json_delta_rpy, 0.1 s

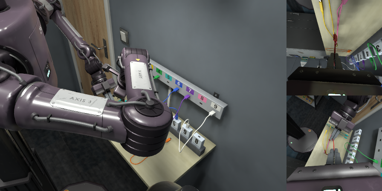R 359 90 248, -13 51 -85, 59 73 35, 2. L 323 160 135, 29 -64 -71, 91 41 0, 2. Base. Camera 280 -587 796, 20 75 -63, 97 -26 0

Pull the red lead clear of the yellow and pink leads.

{"right": {"position": {"x": -1.7, "y": -1.0, "z": -2.9}, "grip": 0.00}, "left": {"position": {"x": -2.3, "y": -0.3, "z": 0.1}, "grip": 0.00}}
